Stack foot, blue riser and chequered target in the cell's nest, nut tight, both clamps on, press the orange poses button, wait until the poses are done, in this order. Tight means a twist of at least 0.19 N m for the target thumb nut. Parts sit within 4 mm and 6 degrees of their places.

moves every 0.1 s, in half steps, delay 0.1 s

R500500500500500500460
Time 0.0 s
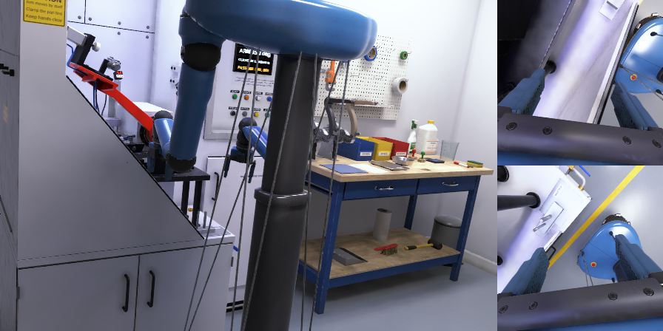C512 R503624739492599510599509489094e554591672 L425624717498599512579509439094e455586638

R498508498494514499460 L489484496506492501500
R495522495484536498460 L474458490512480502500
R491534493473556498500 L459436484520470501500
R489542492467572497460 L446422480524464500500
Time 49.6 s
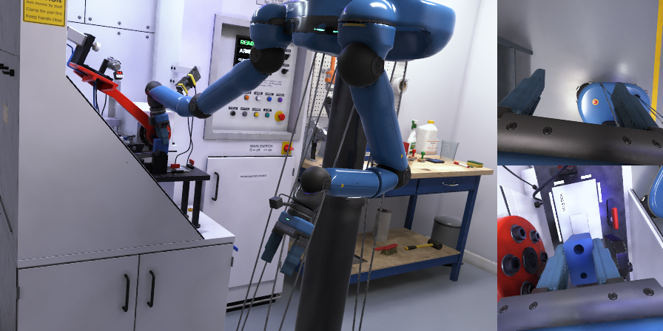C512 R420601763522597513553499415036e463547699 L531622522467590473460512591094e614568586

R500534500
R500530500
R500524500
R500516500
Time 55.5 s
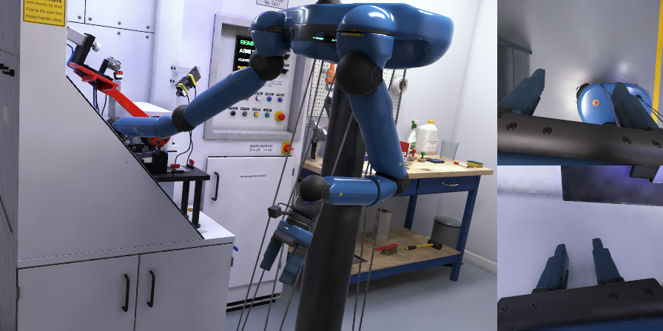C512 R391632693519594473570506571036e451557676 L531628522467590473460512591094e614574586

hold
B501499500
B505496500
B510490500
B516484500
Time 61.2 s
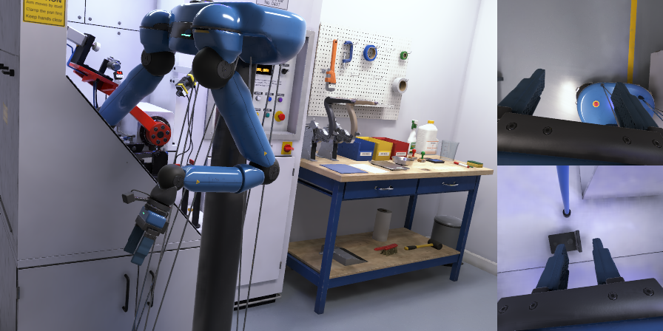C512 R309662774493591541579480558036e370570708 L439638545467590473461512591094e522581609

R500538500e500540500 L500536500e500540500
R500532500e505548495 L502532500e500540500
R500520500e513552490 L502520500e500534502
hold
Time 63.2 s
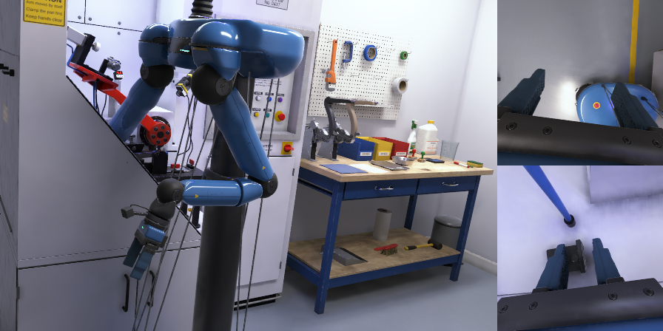C512 R308679778468582547582500557036e379589707 L439646545467590473461512591094e522592609

hold
R500500500500500500464
hold
hold
hold
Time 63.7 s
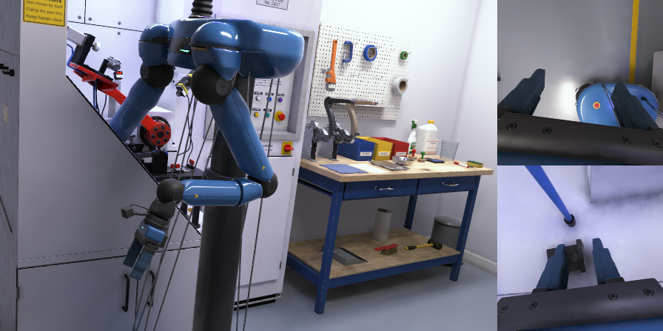C512 R308679778468582547582500557036e379589707 L439646545467590473461512591094e522592609

hold
hold
hold
hold
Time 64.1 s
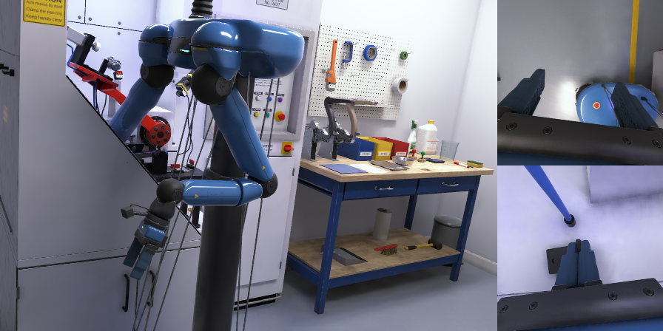C512 R308679778468582547582500557005e379589707 L439646545467590473461512591094e522592609

R500496498499500496500
R499492494496498488500
R499484490495498482500
R500476488494500477500
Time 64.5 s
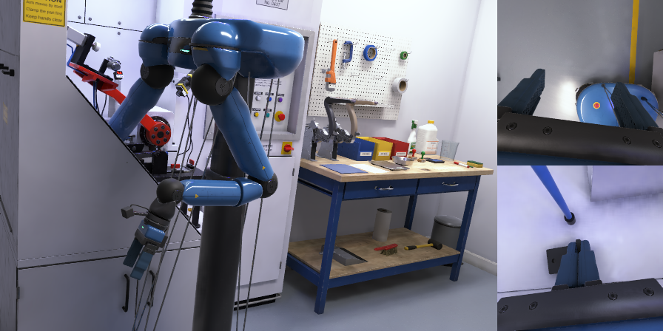C512 R308678777474585545582494558005e377588707 L439646545467590473461512591094e522592609

R502470486494500473500
R502466484494500471500
R504470487494502477500
R503484493498502488500
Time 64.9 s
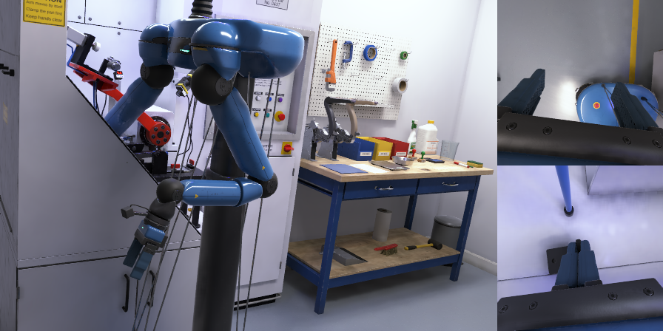C512 R309671774492591542579481558005e372583707 L439646545467590473461512591094e522592609

hold
hold
hold
R500496500 L500496500
R500484500e500486500 L500484500e500486500
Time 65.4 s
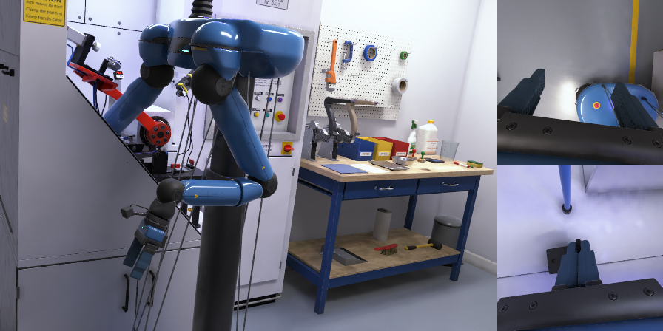C512 R309671774493591542579479557005e371583707 L439646545467590473461512591094e522592609

R500468500e500468500 L500468500e500468500
R502454500e504464497 L502456500e500460500
R502450498e507468495 L502452500e498460500
R502452498e506466497 L502454500e498460500
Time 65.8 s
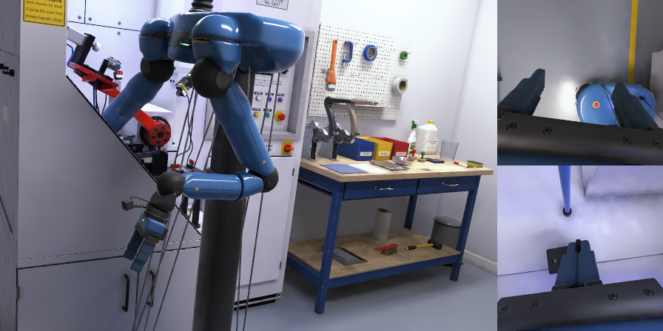C512 R309665774493591542579479557005e372578706 L439640545467590473461512591094e522586609

R500456500e502460500 L500458500e500460500
R500458500e500458502 L500460500e500460500
R500466500e495452505 L500468500e500460500
R500482500e491458507 L500484500e500470500
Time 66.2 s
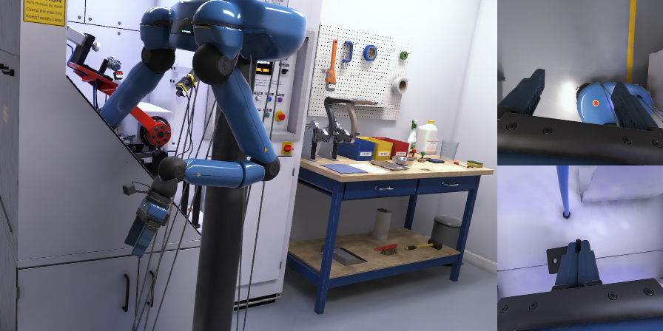C512 R309654773493591542579479557005e372567706 L439629545467590473461512591094e522575609

hold
hold
hold
hold
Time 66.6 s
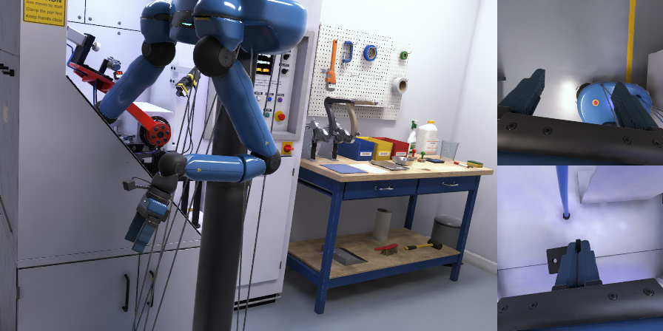C512 R309653774493591542579479557005e371564707 L439628545467590473461512591094e522573609

R467492495505498519500
R434482490508496537500
R424468489508494539500
R424454489505490532500
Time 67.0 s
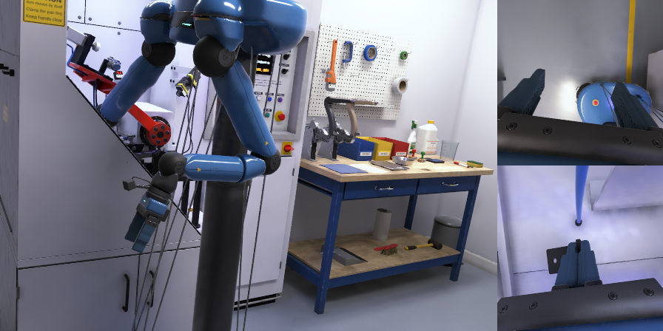C512 R300650772477586545581491558005e374568703 L439628545467590473461512591094e523573609

R429442486503484520500
R437434483501480508500
R448440475498482500500
R460450463495486495500
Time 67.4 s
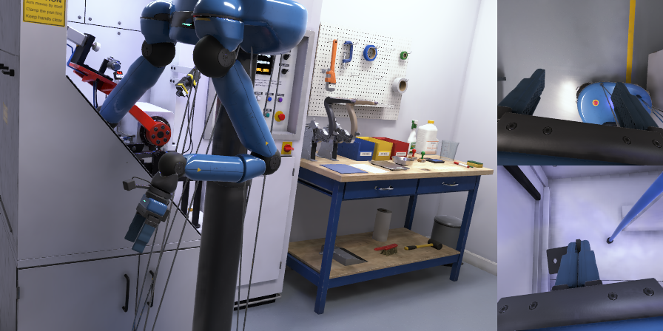C512 R285637769461582542574500568005e372567702 L439628545467590473461512591094e523573609

R478462451488488488500
R495472438481492481500
R508480420474494472500
R521482408466494465500
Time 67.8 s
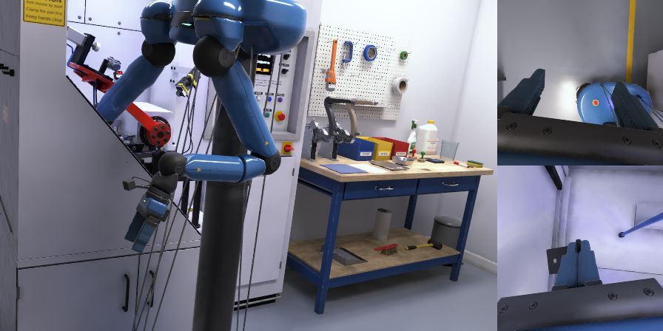C512 R281630757469590530568499573005e368565700 L439628545467590473461512591094e523573609

R525484407464496465500
R524486418467498467500
R520486432472498472500
R516486447476498477500
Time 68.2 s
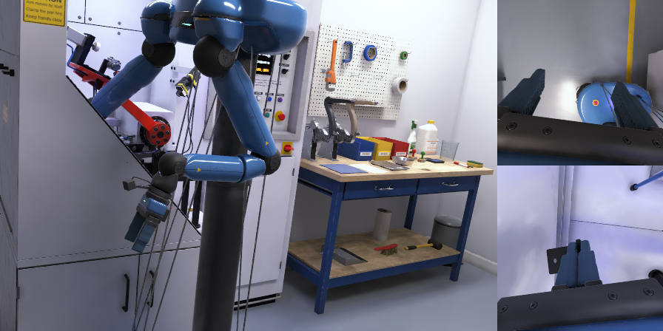C512 R285627739490599508566500575005e363561699 L439628545467590473461512591094e523573609

R512492470486500486500
hold
R502498500
hold
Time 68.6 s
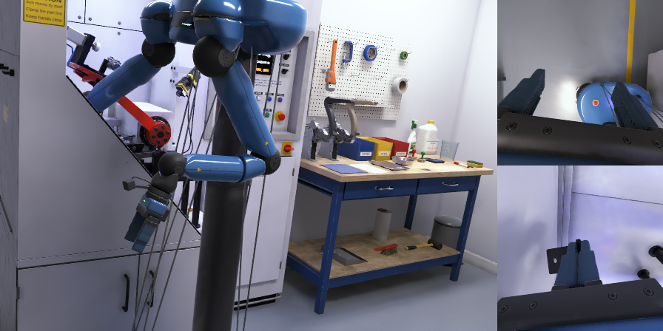C512 R288625732500600498565502576005e359557700 L439628545467590473461512591094e522573609

hold
B498503500
B494507500
B489512500
B485518500
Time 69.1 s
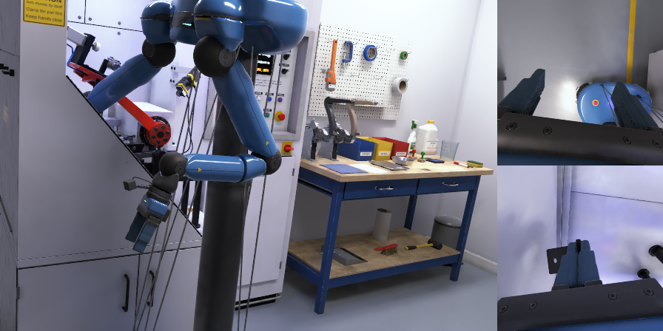C512 R289626732501600497565501576005e363556698 L441628544467591473461513591094e526573608

B481523500
B477527500
B474530500
B471534500
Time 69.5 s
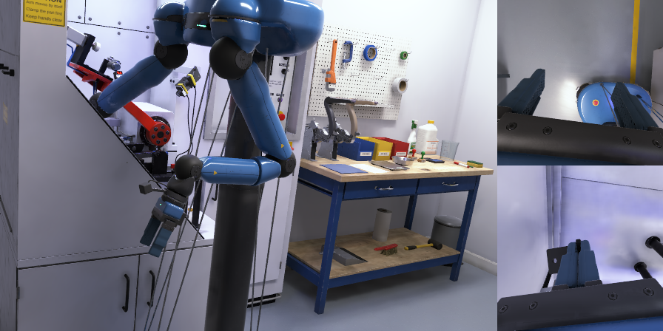C512 R301625728500600498565502576005e373556695 L453628540467590473461512591094e536573604

B469536500
B467539499
B465540499
B464542500
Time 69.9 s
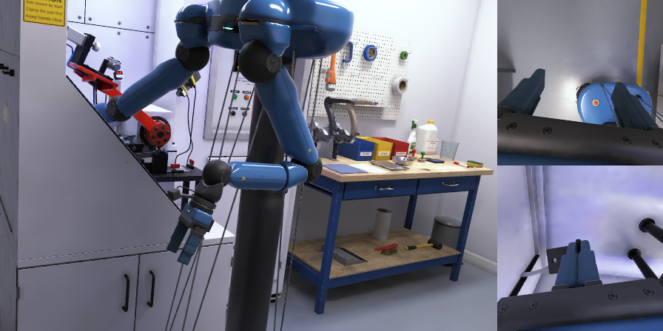C512 R321626721500600498566502575005e393557688 L472628533467590473461512591094e556573597

B464542500
B465542500
B465540500
B466539500
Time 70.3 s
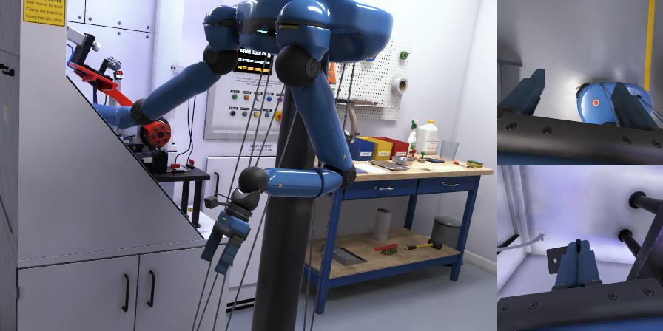C512 R347625712500600498566502575005e421557678 L499628524467590473461512591094e585573587

B468537500
B471534500
B474530500
B477526500
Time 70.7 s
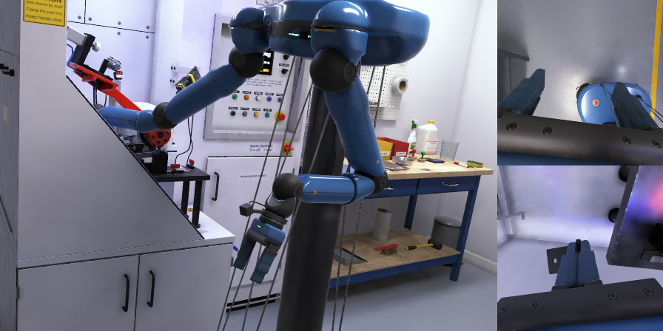C512 R365625706500600498566502575005e436557673 L517628518467590473461512591094e600573582

B481523500
B485518499
B489513499
B493507500
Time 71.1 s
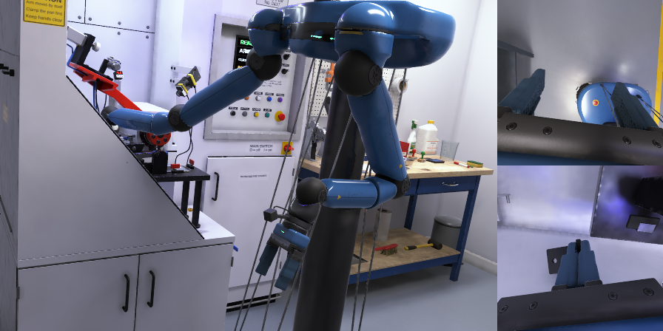C512 R379625701500600498566502575005e451557668 L530628513466590474461512591094e614573577

hold
hold
hold
hold
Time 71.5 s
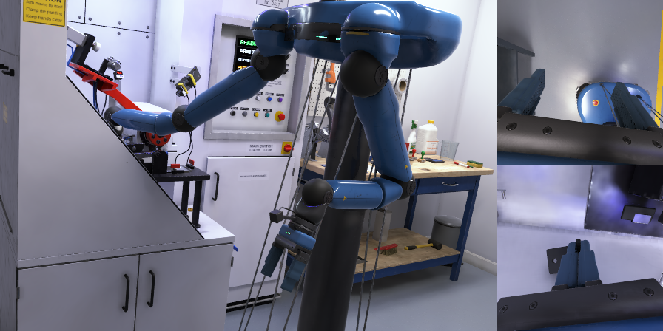C512 R380625701500600498566502575005e452557668 L532628513466590473461512591094e615573577

L502500498
R504496497
hold
hold
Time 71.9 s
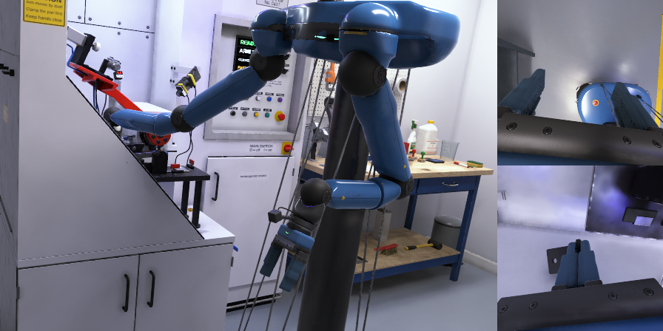C512 R380625701500600498566502575005e452557668 L531628513467590473461512591094e614573577

hold
R498478510510500511500
R497452519519500521500
R506436523522500527500
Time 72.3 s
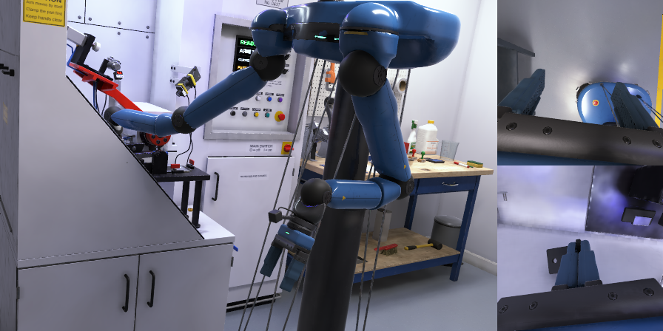C512 R380624702497600501566502575005e454560667 L531628513467590473461512591094e614573577

R510424529527500532500
R521418531529500534500
R532414528529502532500
R544414522524504527500
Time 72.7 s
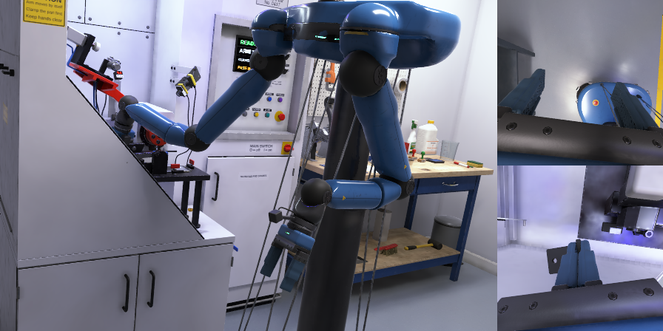C512 R383605708471593523565502576005e470576660 L531628513467590473461512591094e615573577

R553416516521504521500
R560420511516506514500
R563426505511508508500
R562434497507508505500
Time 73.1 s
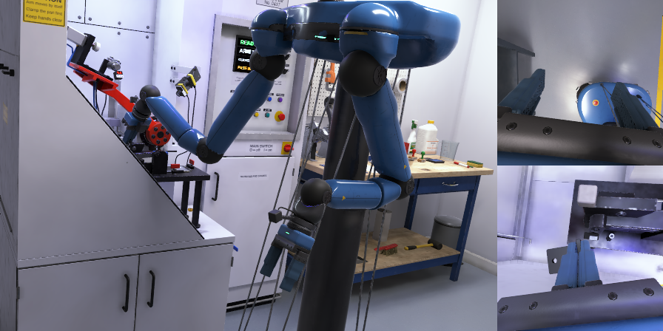C512 R395587711459583537568501573005e479581657 L531628513467590473461512591094e615573577

R557446488502506502500
R551458476
R547468463
R545478447500498500500
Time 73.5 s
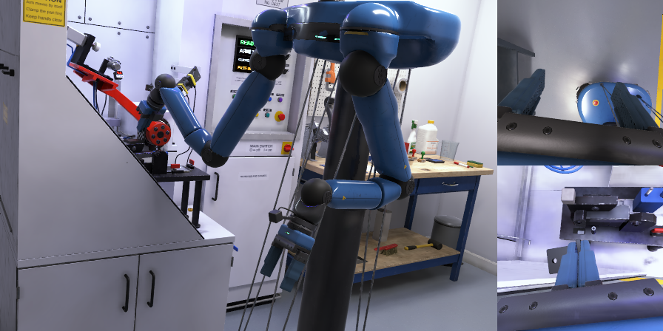C512 R407576707459582540570501571005e483583655 L531628513467590473461512591094e615573577

R543486433500494500500
R534496426500492498500
R519506424500490498500
R504516417500488498500
